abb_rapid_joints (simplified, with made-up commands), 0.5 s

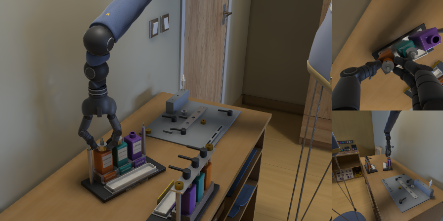R joints 95 17 -123 80 -59 9 -33, 861 -86 160, 0 0 -100, -99 -12 0, 30, tips 0 -27 177, 15 25 178, -15 25 178. Torso joints 880. Base. Camera 705 1090 841, -5 -90 -43, -100 5 1
MoveAbsJ [94.7,17.3,-123.3,80.1,-59.2,9.2,-32.9], v10, fine, tool0;
g_MoveTo 29.6;
Set_thumb [0.0,-26.9,176.9];
Set_index [15.2,25.3,178.4];
Set_middle [-15.2,25.0,178.1];
Set_torso [880.1];
Set_base [0.0,0.0,0.0];

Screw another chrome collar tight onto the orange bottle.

MoveAbsJ [93.2,18.2,-120.3,79.7,-61.6,7.8,-20.6], v30, fine, tool0;
g_MoveTo 8.2;
Set_thumb [0.0,-22.3,176.6];
Set_index [15.2,17.3,178.5];
Set_middle [-15.2,20.5,178.1];
